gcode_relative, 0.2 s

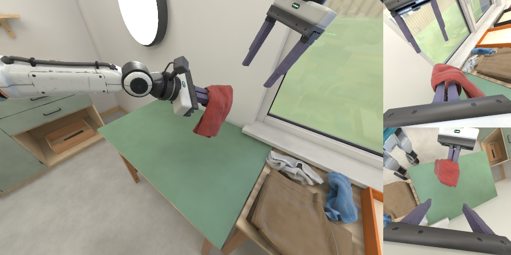R 577 -198 482, 15 29 -95, 90 36 25, 100. L 551 -91 398, 38 -82 -42, -88 -18 -44, 4. Base. Head 0 41. Camera 154 0 628, 75 0 -66, 0 -100 0

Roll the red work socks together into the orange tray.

T2 G91 G1 X-0.5 Y0.4 Z-0.5 A-6.4 B16.6 C5.3 S0.4
